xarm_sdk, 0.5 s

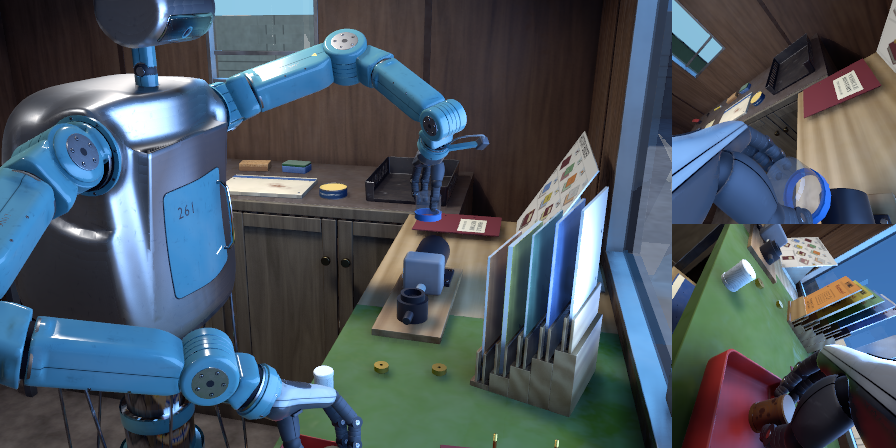R 473 -318 37, 37 -6 -93, 55 82 16, 30, tips 15 25 124, 21 70 125, 4 69 125. L 482 379 180, 0 0 -100, 51 -86 0, 46, tips 15 -16 124, 21 -79 126, 3 -77 125. Base. Camera 692 -979 602, -28 90 -33, 96 29 -2
right.set_servo_cartesian([473.1, -318.0, 37.4, 170.1, 19.5, 142.8])
right.set_gripper_position(266)
right.move_thumb(14.7, 24.6, 124.0)
right.move_index(21.0, 69.9, 125.2)
right.move_middle(4.2, 69.4, 125.3)
left.set_servo_cartesian([481.5, 379.5, 180.1, -180.0, -0.2, 30.7])
left.set_gripper_position(412)
left.move_thumb(14.9, -16.3, 124.3)
left.move_index(20.8, -78.9, 125.6)
left.move_middle(3.4, -76.7, 125.0)
base.move(0.0, 0.0, 0.0)

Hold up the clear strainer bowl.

right.set_servo_cartesian([473.2, -318.2, 37.5, 170.1, 19.5, 142.8])
right.set_gripper_position(442)
right.move_thumb(14.7, 14.7, 124.1)
right.move_index(21.0, 79.0, 125.3)
right.move_middle(4.2, 79.4, 125.3)
left.set_servo_cartesian([481.4, 379.2, 180.3, -180.0, -0.2, 30.7])
left.set_gripper_position(279)
left.move_thumb(17.1, -45.3, 117.3)
left.move_index(20.9, -58.8, 122.2)
left.move_middle(3.7, -68.9, 123.6)
base.move(-0.1, -0.1, 0.0)
